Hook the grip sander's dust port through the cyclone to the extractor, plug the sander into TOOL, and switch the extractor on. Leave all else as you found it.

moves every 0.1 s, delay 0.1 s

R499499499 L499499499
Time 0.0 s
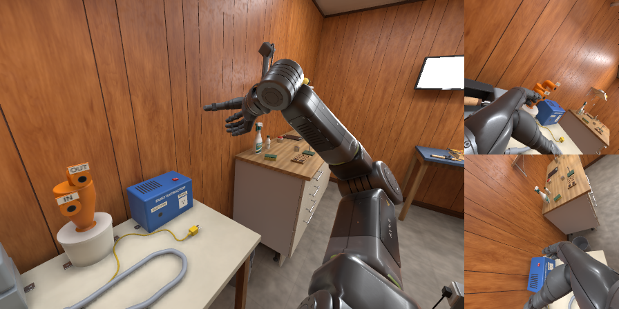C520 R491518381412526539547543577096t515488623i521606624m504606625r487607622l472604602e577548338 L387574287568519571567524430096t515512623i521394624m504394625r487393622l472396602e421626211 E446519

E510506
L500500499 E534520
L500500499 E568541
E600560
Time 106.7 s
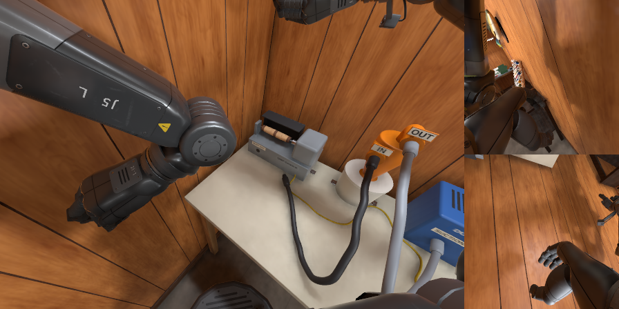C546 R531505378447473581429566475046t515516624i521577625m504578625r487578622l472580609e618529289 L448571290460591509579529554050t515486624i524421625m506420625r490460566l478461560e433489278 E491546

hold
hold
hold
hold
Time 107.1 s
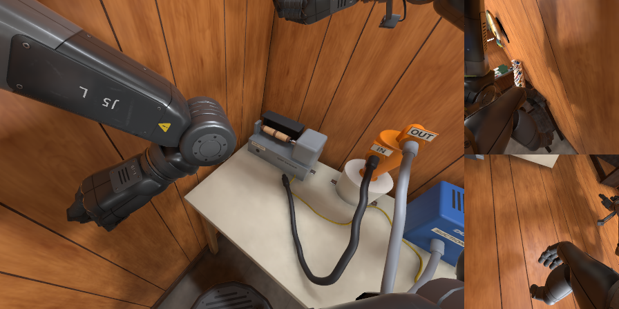C546 R531505378447473581429565475046t515516624i521577625m504578625r487578622l472580609e616529290 L448571290460591509579530554050t515486624i524421625m506420625r490460566l478461560e432489278 E491546

hold
hold
hold
R502503498500498497500t500497500i500503500m500503500r500503500l500503500
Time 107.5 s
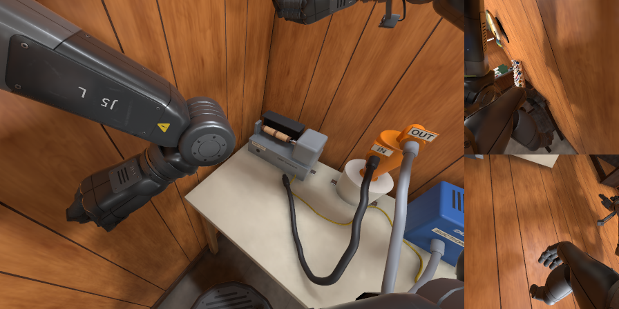C546 R531505378447473581429566475046t515516624i521577625m504578625r487578622l472580609e617529289 L448571290460591509579530554050t515486624i524421625m506420625r490460566l478461560e433489278 E491546

R503508496500497494500t500493500i500507500m500507500r500507500l500506500
R506516495499495490500l500506500
R508522494498493486500
R510527493498491483500
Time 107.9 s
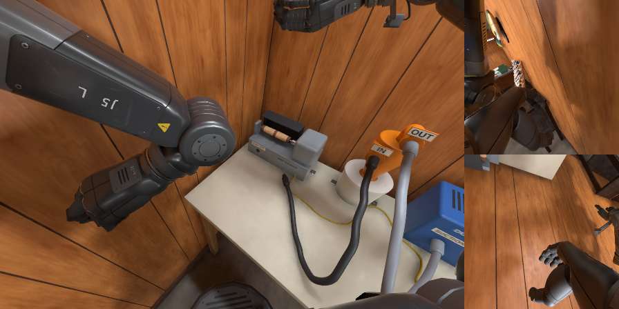C546 R533512376438482577440574469059t515510624i521584625m504584625r487585622l472587609e617530289 L448571290460591509579530554050t515486624i524421625m506420625r490460566l478461560e432489278 E491546

R510530492498491483500
R511534493498491482500
R511536493498491482500
R510537493498491482500
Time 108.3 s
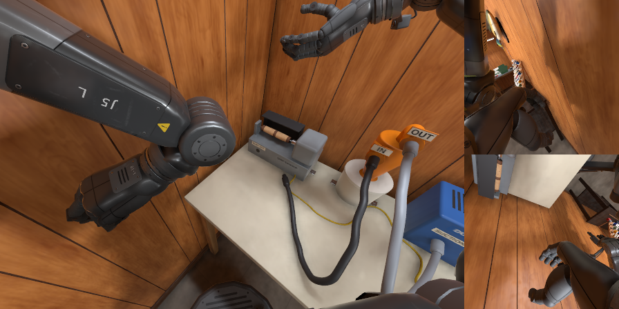C546 R538527373427501568465585461060t515509624i521584625m504584625r487585622l472587609e618532289 L448571290460591509579530554050t515486624i524421625m506420625r490460566l478461560e432489278 E491546

R509538493498491482500e500500500
R509540493498491482500e499500501
R509540493498491483500e499501502
R509542493498491482500
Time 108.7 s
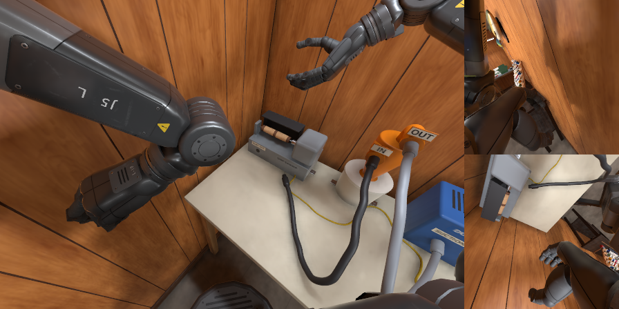C546 R542545370421522557493589456060t515509624i521584625m504584625r487585622l472587609e618532290 L448571290460591509579530554050t515486624i524421625m506420625r490460566l478461560e432489278 E491546

R508542494498491482500
R507544494498491482500
R507544494498491482500
R507543494498491482500
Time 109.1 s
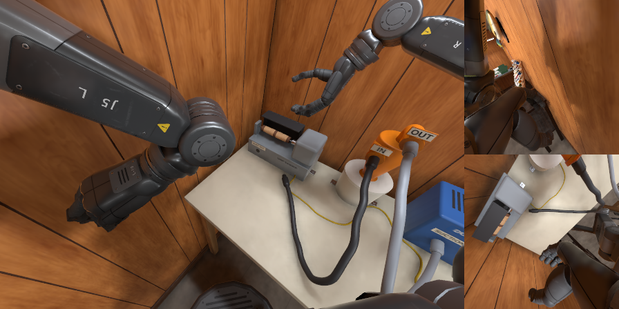C546 R546564367423544546522586455060t515509624i521584625m504584625r487585622l472587609e616534292 L448571290460591509579530554050t515486624i524421625m506420625r490460566l478461560e432489278 E491546

R507544494498491482500e494501508
R506544494498491482500e493499508
R506543494498491482500
R505542495498491483500
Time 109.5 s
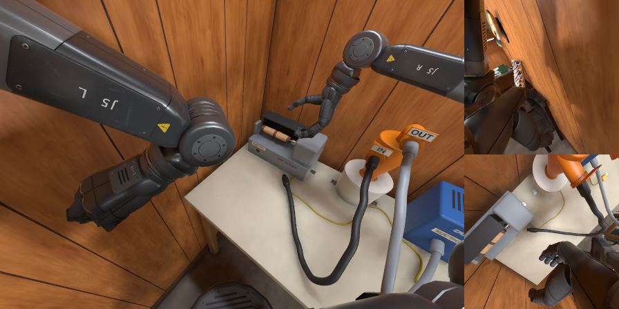C546 R549584365431564534549576457060t515509624i521584625m504584625r487585622l472587609e613534296 L448571290460591509579530554050t515486624i524421625m506420625r490460566l478461560e432489278 E491546

R505542495498491483500
R505542495498491482500
R504540495499491482500
R503539495499491482500
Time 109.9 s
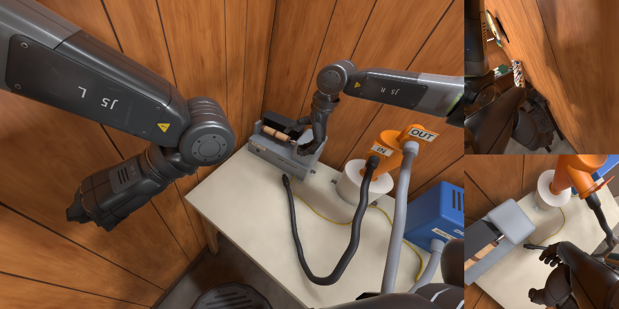C546 R552603363445580524571560463060t515509624i521584625m504584625r487585622l472587609e609537301 L448571290460591509579530554050t515486624i524421625m506420625r490460566l478461560e432489278 E491546

R503538495498491482500e481501517
R502536496498491482500
R502535497498491483500
R501533496499491483500
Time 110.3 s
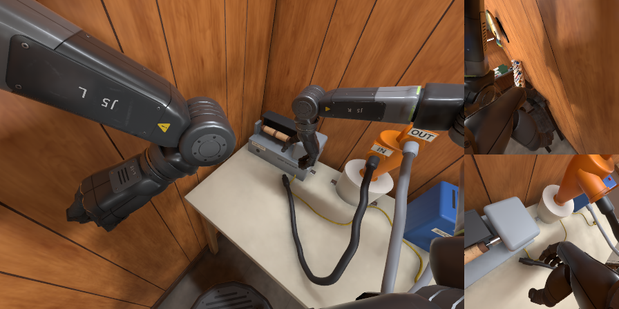C546 R554617361462591516587541472060t515509624i521584625m504584625r487585622l472587609e602537307 L448571290460591509579530554050t515486624i524421625m506420625r490460566l478461560e433489278 E491546

R501531496499491482500
R500528497499491482500e475515517
R500526497498491482500e475519516
R499524497498491482500
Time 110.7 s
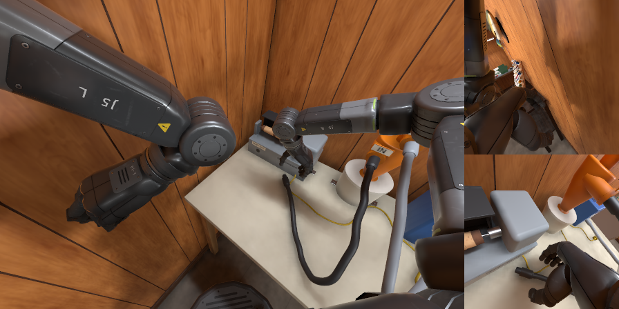C546 R556632360488599510598514485060t515509624i521584625m504584625r487585622l472587609e590544316 L448571290460591509579530554050t515486624i524421625m506420625r490460566l478461560e433489278 E491546

R499521498499491483500
R498517498499492484500
R498513498499493485500
R498508499499494488500
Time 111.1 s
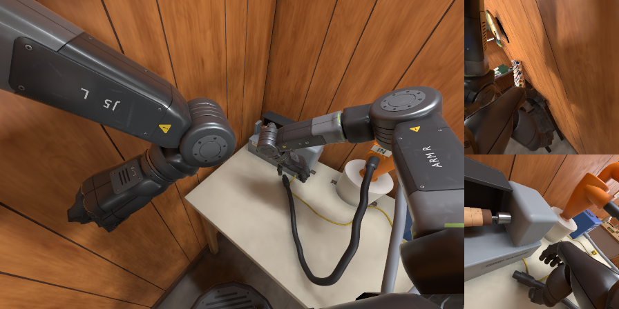C546 R557641359510599507599490497060t515509624i521584625m504584625r487585622l472587609e578550321 L448572290460591509579530554050t515486624i524421625m506420625r490460566l478461560e433489278 E491546

R498505499500496492500
R499502498500498496500
hold
hold
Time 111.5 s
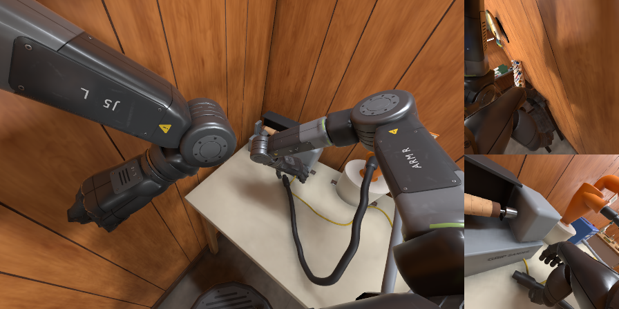C546 R557642359517598507598483501060t515509624i521584625m504584625r487585622l472587609e574551323 L448572290460591509579530554050t515486624i524421625m506420625r490460566l478461560e433489278 E491546

hold
hold
hold
R500499500
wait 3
R499506499t500507500i500495500m500495500r500494500l500495500e501511500
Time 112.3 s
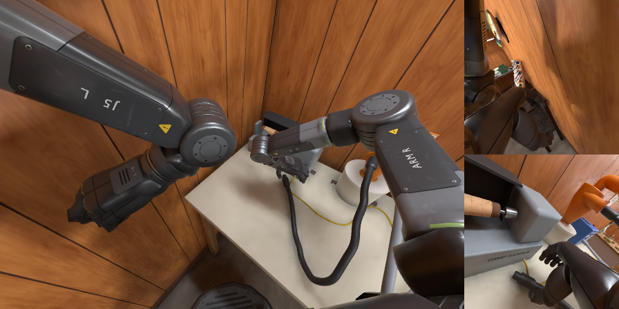C546 R557642360517598507599483501060t515509624i521584625m504584625r487585622l472587609e574551322 L448572290460591509579530554050t515486624i524421625m506420625r490460566l478461560e433489278 E491546

R498515499m500490500r500489500l500490500e500520500
R499521499i500495500r500495500l500496500e497520500
R499521500t500504500i500495500m500495500r500495500l500496500e495517500
R499520500t500503500i500495500m500498500l500497500
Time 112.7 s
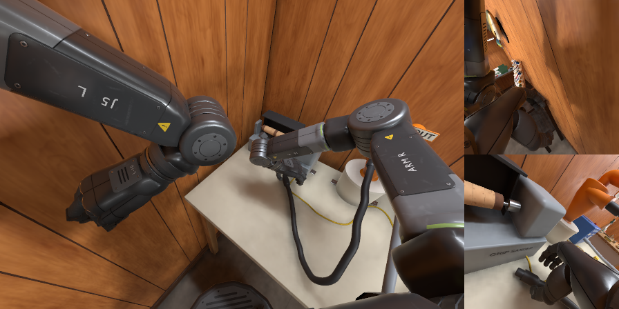C546 R557649360517598507599483500046t515516624i521579625m504575625r487577622l472580609e573559322 L448571290460591509579530554050t515486624i524421625m506420625r490460566l478461560e433489278 E491546

R499515498t500503500r500497500
R499507498t500505500m500498500
Rt501520496i500490498m500494499
Rt500503500i500498500m500499500
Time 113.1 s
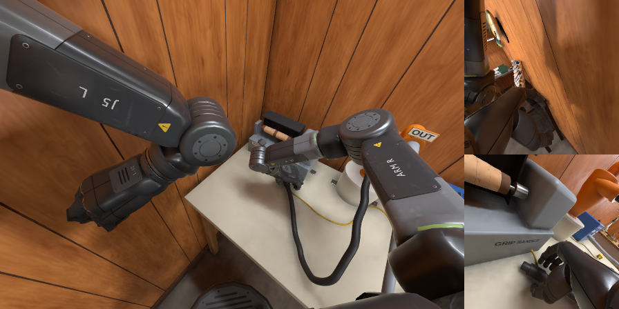C546 R557654360517598507599483500039t515520624i521574625m504574625r487575622l472576609e572562322 L448571290460591509579530554050t515486624i524421625m506420625r490460566l478461560e433489278 E491546

Rt500496501i500501501m500501501
Rt499489502i500505501m500503501
Rt500494501
Rt500498500
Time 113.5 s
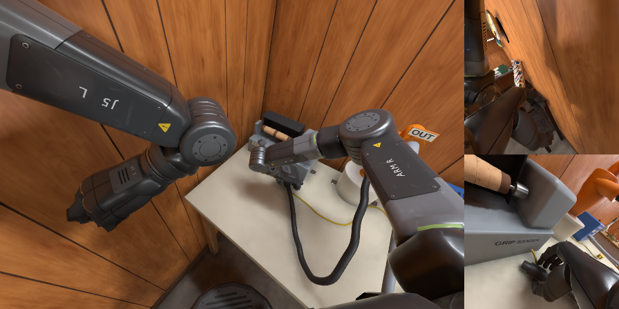C546 R557654360517598507599483501038t515520624i521573626m504573625r487574622l472576609e572562322 L448571290460591509579530554050t515486624i524421625m506420625r490460566l478461560e433489278 E491546

Rt500506500i500495500m500495500r500495500l500495500
hold
Ri500495500m500495500r500495500l500495500
Rt500505500i500495500m500495500r500495500l500495500
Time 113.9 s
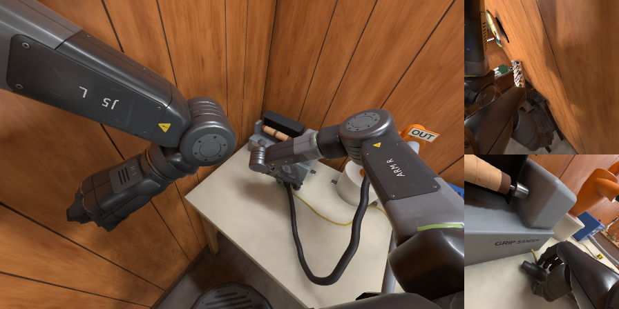C546 R557654360517598507599483501030t515524625i521569625m504569625r487570622l472572609e572562322 L448571290460591509579530554050t515486624i524421625m506420625r490460566l478461560e433489278 E491546

Rt500504500i500495500m500495500r500495500l500495500
Rt500505500i500495500m500495500r500495500l500495500
Rt500501500i500499500m500499500r500494500l500494500
Rt502519494i499491497m500495498r500495500
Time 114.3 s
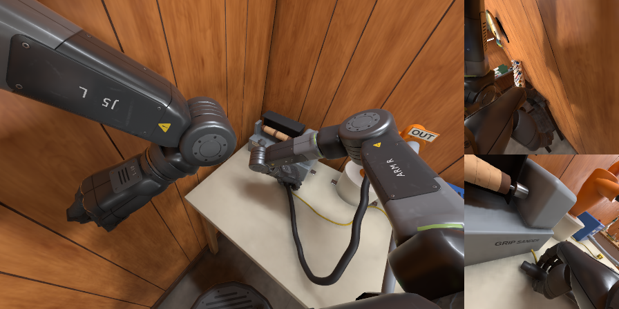C546 R557654360517598507599483501024t515527625i521565626m504565626r487564622l472566609e572562322 L448571290460591509579530554050t515486624i524421625m506420625r490460566l478461560e433489278 E491546

Rt504538482i499481492m500490495
Rt507552469i499471487m501483493r500496500l501497500
hold
Rm501483493r501491497
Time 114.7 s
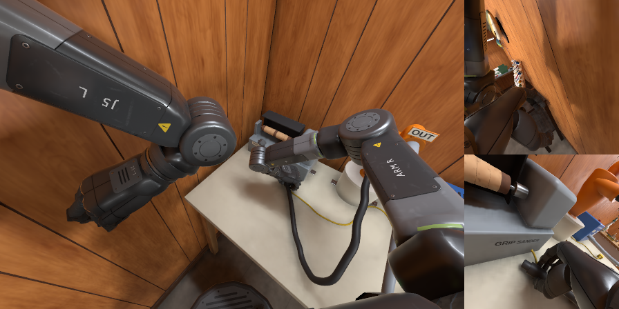C546 R557654360517598507599483501019t516531624i520566625m504565626r487562622l472561609e572562322 L448571290460591509579530554050t515486624i524421625m506420625r490460566l478461560e433489278 E491546

Ri500469487m501482492r501491496l500499500
Rt506548470i501468486r501491496l500499500
Rt506549470m501481492l500498500
hold
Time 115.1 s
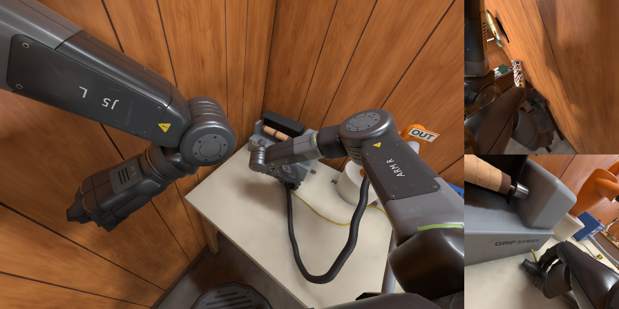C546 R557654360517598507599483501019t517532624i521566626m505565626r487560622l473560609e572562322 L448571290460591509579530554050t515486624i524421625m506420625r490460566l478461560e433489278 E491546

hold
R500499499
hold
hold
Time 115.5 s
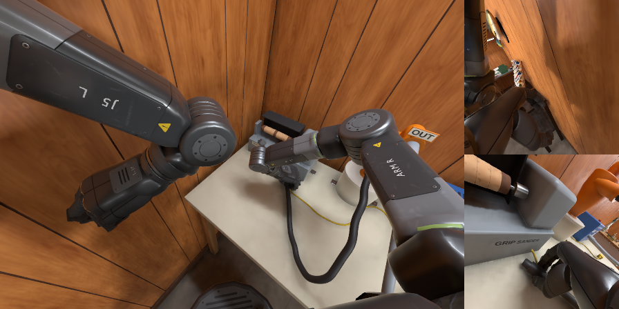C546 R557654360517598507599483501019t518532624i519566626m504565626r487559621l473558609e572562322 L448571290460591509579530554050t515486624i524421625m506420625r490460566l478461560e433489278 E491546

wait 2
Rt505548471i500469487r501494498
Rt502535484i501478492m500489495r500499499l499504500
Rt499509497i501494498m500499498r500507500l499510500
Rt497493500i499503499m500505499r500510500l500511500
Rt497492500i499504499m500505499r500510500l500509500
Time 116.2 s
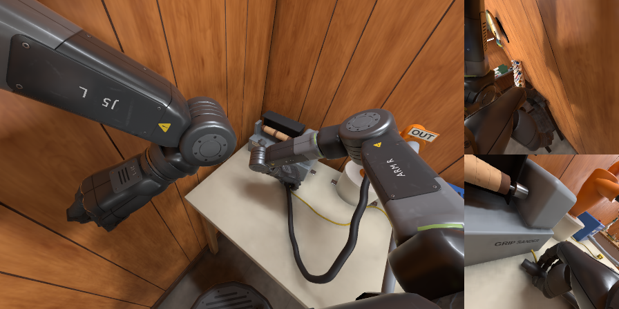C546 R557654360517598507599483501021t517531624i521567626m504566625r487563622l472564609e572562322 L448571290460591509579530554050t515486624i524421625m506420625r490460566l478461560e433489278 E491546

Rt498492500i500504500m500504500r500506500l501506500
Rr500502500l500503500
Rt500499500i500501500m500500501
Ri500499500m500499500
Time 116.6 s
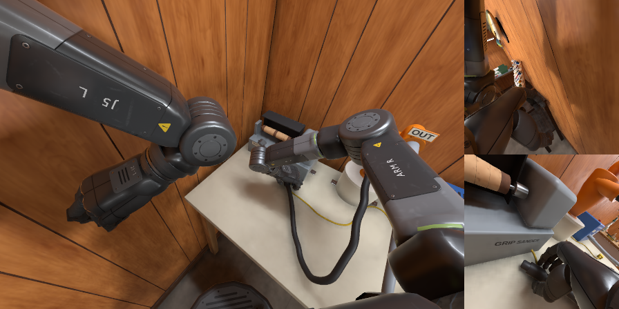C546 R557654360517598507599483501033t515522624i521571625m504571625r487571622l472572609e572562322 L448571290460591509579530554050t515486624i524421625m506420625r490460566l478461560e433489278 E491546

Rm500499500
hold
R499500500
R500501500
R500501499t500501500
hold
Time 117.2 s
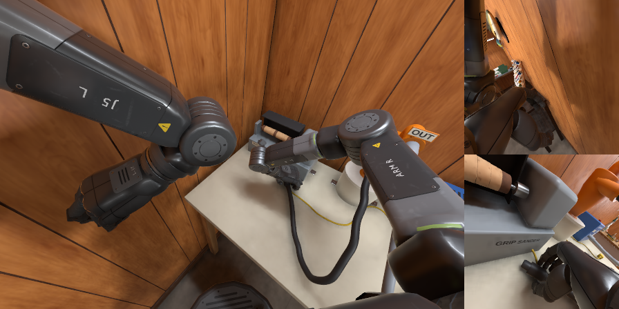C546 R557655360517598507599483501032t515523624i521570625m504570625r487571622l472572609e572562322 L448571290460591509579530554050t515486624i524421625m506420625r490460566l478461560e433489278 E491546

hold
Rt500502500i500497500m500496500r500496500l500496500
Rt500504500i500495500m500495500r500495500l500495500
Rm500495500r500495500l500495500
Ri500494500m500495500r500495500l500494500
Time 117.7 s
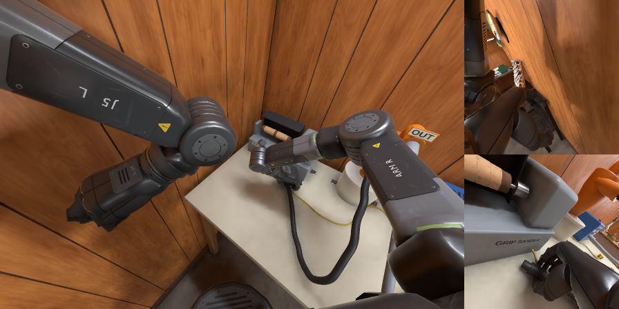C546 R557655360517598507598483501026t515526624i521568626m504566626r487566622l472568609e572562322 L448571290460591509579530554050t515486624i524421625m506420625r490460566l478461560e433489278 E491546

Rt500498501i500494500m500499500r500495500l500494500
Rt500498500i500493499r500495500l500494500
Ri499491499m500501499r500494500l500494500
Ri499491499r500495500l500494500
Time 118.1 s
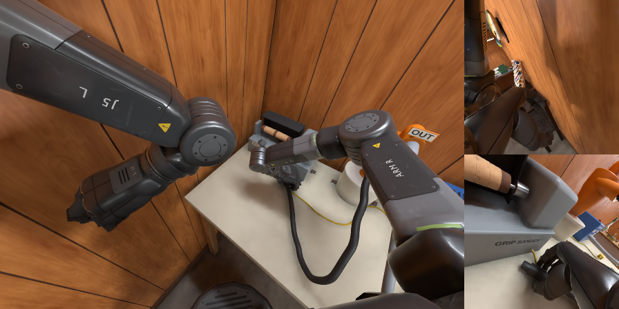C546 R557655360517598507598483500026t515524624i522564626m504565625r487560622l472560610e572562322 L448571290460591509579530554050t515486624i524421625m506420625r490460566l478461560e433489278 E491546

Rt501515497i499491497m500496499r500497500l501499500
Rt504536487i499482492m500490496
Rt507551473i499473486m501485494
Rt507551470i499470485m501486494r500498499
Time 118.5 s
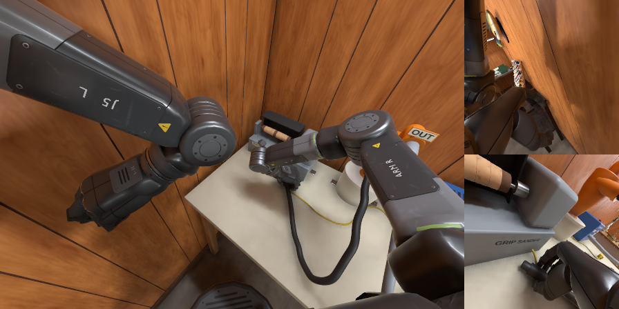C546 R557655360517598507599483501020t516528624i521563626m504563624r487559622l473559610e572562322 L448571290460591509579530554050t515486624i524421625m506420625r490460566l478461560e433489278 E491546

Rt507550471r501491496l500499500
Ri500468485m500485494
Rt506549471i500467485m500484494r501492497l500498500
Rt506550470i500466485m500483494l500498500
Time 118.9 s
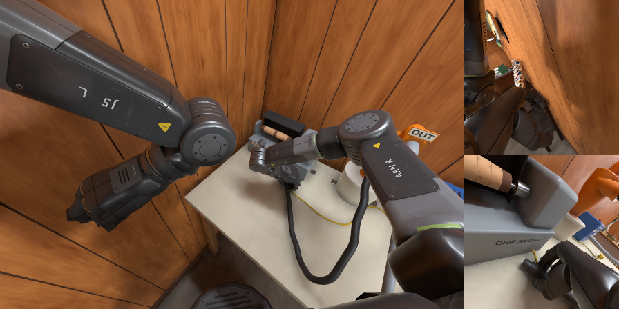C546 R557655360517598507599483501019t517529624i520564626m504563625r487558621l473558610e572562322 L448571290460591509579530554050t515486624i524421625m506420625r490460566l478461560e433489278 E491546

hold
R499498499
R499491499t506552469i499465483m502483492l500498500
R498483500
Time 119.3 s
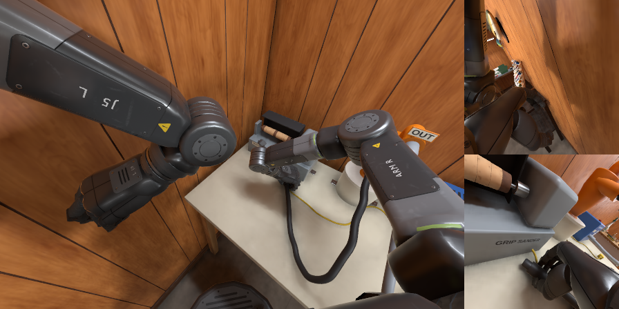C546 R557654360517598507599483501019t517529624i520564627m502562625r487557621l473556610e572561322 L448571290460591509579530554050t515486624i524421625m506420625r490460566l478461560e433489278 E491546

R495478500501504503500
R492479499502508507500
R486482501503511511500
R479485505504512513500
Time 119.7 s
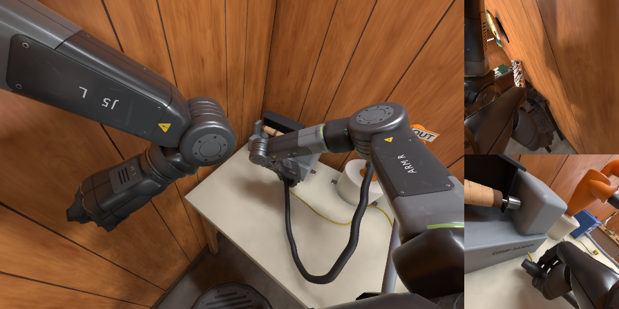C546 R553646360509599508599492491019t517529624i521563627m503562625r487558621l473555610e576557322 L448571290460591509579530554050t515486624i524421625m506420625r490460566l478461560e433489278 E491546

R470486511504513514500
R463487516504513514500
R456488520505512513500
R453489523506512512500
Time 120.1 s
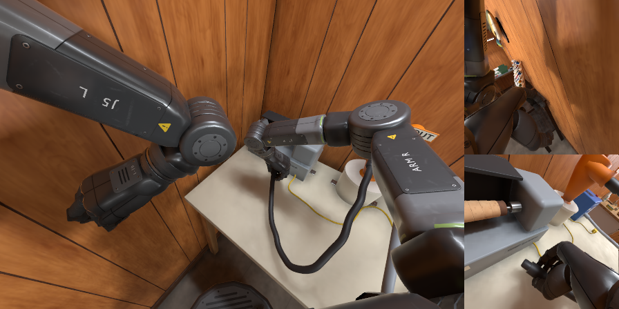C546 R538641367491599515596513473019t516529624i522563626m503562625r487558622l473555610e571557323 L448571290460591509579530554050t515486624i524421625m506420625r490460566l478461560e433489278 E491546

R453492523507512512500
R454496522507512513500
R460501518508513513500
R468507513509513513500
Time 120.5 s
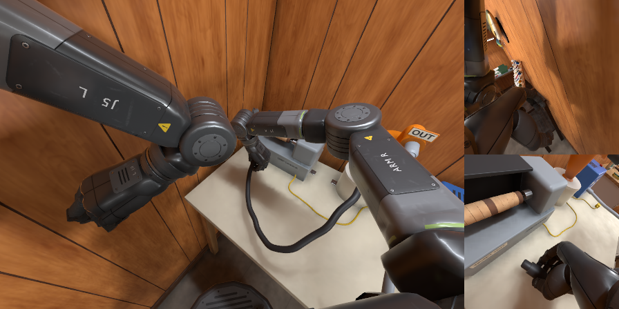C546 R519640377478594527586532460019t516528624i522563626m503562625r487558622l473556610e560560324 L448571290460591509579530554050t515486624i524421625m506420625r490460566l478461560e433489278 E491546

R481512509510513512500
R492516507510513512500
R505516512510512511500t507553468i497465483m502482492l500496499
R515513517509511510500
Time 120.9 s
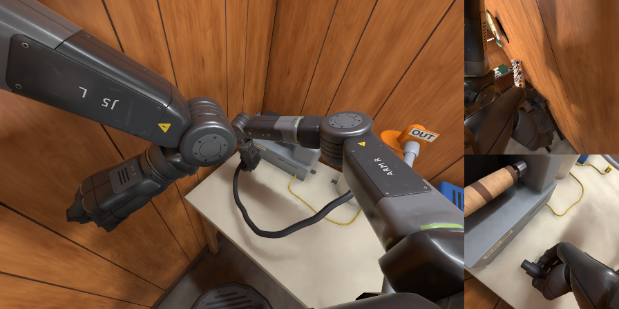C546 R515646382469585543571551452019t516528624i522563626m503562626r487558622l473555609e562565324 L448571290460591509579530554050t515486624i524421625m506420625r490460566l478461560e433489278 E491546

R517509519507508507500
R514506515504505504500
R508502509
hold
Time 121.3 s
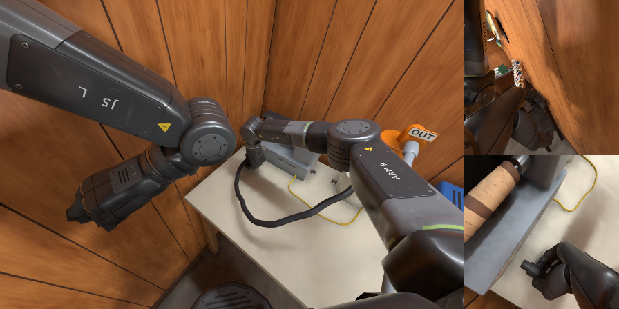C546 R521649389466579551564559450019t516528624i522562627m505562626r487558622l472554609e566567323 L448571290460591509579530554050t515486624i524421625m506420625r490460566l478461560e433489278 E491546

hold
hold
hold
R501500503
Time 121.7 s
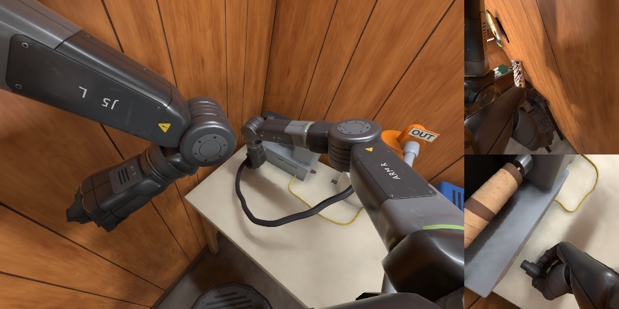C546 R521649389466579551564559451019t516528624i522562627m505562626r487558622l472554609e566567323 L448571290460591509579530554050t515486624i524421625m506420625r490460566l478461560e433489278 E491546

R504501506500500500500
R505501507499499500500
R505500507499499501500
R503500506
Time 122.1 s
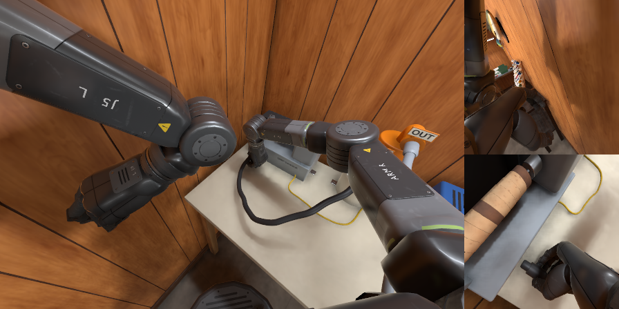C546 R523650392464580549565559451019t516528624i522562627m505562626r487558622l472554609e565568323 L448571290460591509579530554050t515486624i524421625m506420625r490460566l478461560e433489278 E491546

R503499505
R503499504
R503498504
hold
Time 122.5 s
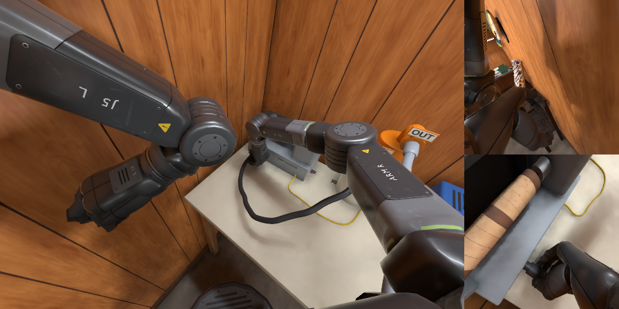C546 R525650394464580549564559451019t516528624i522562627m505562626r487558622l472554609e564569323 L448571290460591509579530554050t515486624i524421625m506420625r490460566l478461560e433489278 E491546

hold
hold
hold
R503499504
R505498507
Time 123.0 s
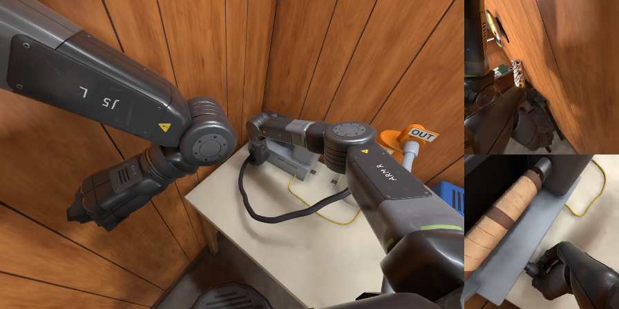C546 R525650394464580549564559451019t516528624i522562627m505562626r487558622l472554609e564569323 L448571290460591509579530554050t515486624i524421625m506420625r490460566l478461560e433489278 E491546

R506497509
R506496510
R507495511
R508495512
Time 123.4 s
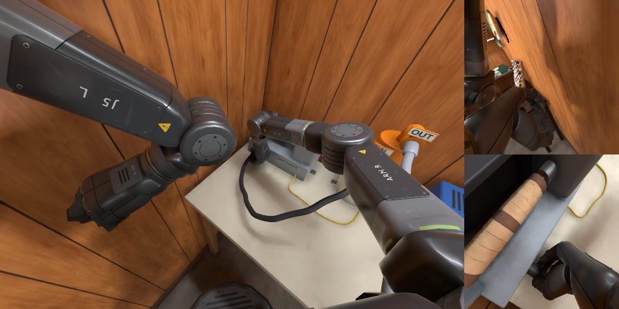C546 R526649396464580548565559451019t516528624i521563627m504562626r487558622l472554609e563569323 L448571290460591509579529554050t515486624i524421625m506420625r490460566l478461560e433489278 E491546

R508495512
hold
hold
R508496511504502501500
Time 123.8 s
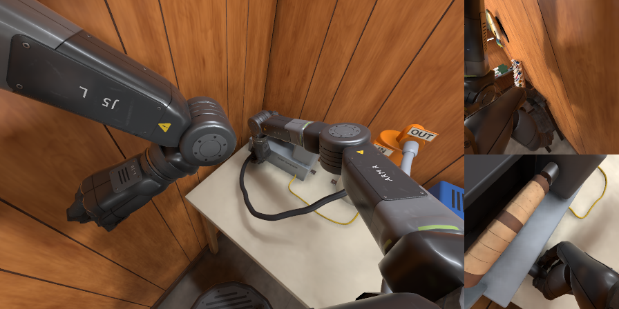C546 R527649397463580547565558451019t515529624i521563627m504562626r487558622l472554609e563570324 L448571290460591509579529554050t515486624i524421625m506420625r490460566l478461560e433489279 E491546

R508496512506502503500
R509496512508502506500
R510496512509502507500
R510496512508502507500
